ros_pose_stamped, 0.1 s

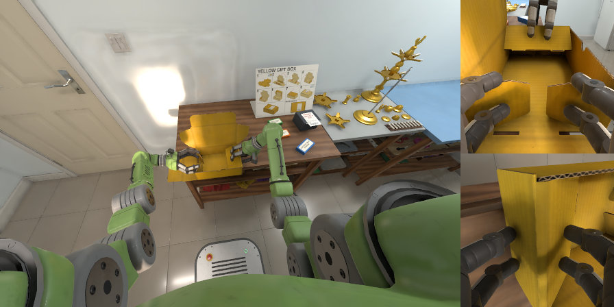R 541 -115 836, 14 51 -85, 2 86 52, 46, tips 18 -28 147, 18 34 148, -18 30 146, -18 -28 146. L 549 102 837, -2 -97 -22, -100 2 -1, 68, tips 19 41 147, 18 -43 146, -18 -37 146, -18 37 146. Base. Head -8 55. Camera 100 -10 1515, 57 -8 -82, -14 -99 0
right_pose: {position: {x: 0.5412, y: -0.1147, z: 0.8359}, orientation: {x: 0.027, y: 0.961, z: 0.266, w: 0.067}}
right_gripper: {position: 0.0459}
right_thumb: {thumb_x: 0.0185, thumb_y: -0.0278, thumb_z: 0.1468}
right_index: {index_x: 0.0184, index_y: 0.0341, index_z: 0.1478}
right_middle: {middle_x: -0.0184, middle_y: 0.0304, middle_z: 0.1463}
right_ring: {ring_x: -0.0184, ring_y: -0.0276, ring_z: 0.1465}
left_pose: {position: {x: 0.5491, y: 0.1016, z: 0.8373}, orientation: {x: 0.545, y: -0.561, z: 0.439, w: 0.442}}
left_gripper: {position: 0.0675}
left_thumb: {thumb_x: 0.0193, thumb_y: 0.0407, thumb_z: 0.1466}
left_index: {index_x: 0.0184, index_y: -0.0428, index_z: 0.1464}
left_middle: {middle_x: -0.0184, middle_y: -0.0370, middle_z: 0.1461}
left_ring: {ring_x: -0.0184, ring_y: 0.0371, ring_z: 0.1463}
base: {forward: 0.0000, left: 0.0000, turn_left: 0.000}
head: {pan: -0.141, tilt: 0.959}

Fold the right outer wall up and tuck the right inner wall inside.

right_pose: {position: {x: 0.5418, y: -0.1108, z: 0.8220}, orientation: {x: 0.020, y: 0.985, z: 0.161, w: 0.067}}
right_gripper: {position: 0.0292}
right_thumb: {thumb_x: 0.0184, thumb_y: -0.0280, thumb_z: 0.1469}
right_index: {index_x: 0.0184, index_y: 0.0275, index_z: 0.1472}
right_middle: {middle_x: -0.0184, middle_y: 0.0278, middle_z: 0.1466}
right_ring: {ring_x: -0.0184, ring_y: -0.0279, ring_z: 0.1465}
left_pose: {position: {x: 0.5457, y: 0.1001, z: 0.8275}, orientation: {x: 0.551, y: -0.558, z: 0.429, w: 0.448}}
left_gripper: {position: 0.0524}
left_thumb: {thumb_x: 0.0181, thumb_y: 0.0395, thumb_z: 0.1466}
left_index: {index_x: 0.0184, index_y: -0.0386, index_z: 0.1465}
left_middle: {middle_x: -0.0184, middle_y: -0.0382, middle_z: 0.1465}
left_ring: {ring_x: -0.0184, ring_y: 0.0382, ring_z: 0.1465}
base: {forward: 0.0000, left: -0.0001, turn_left: 0.000}
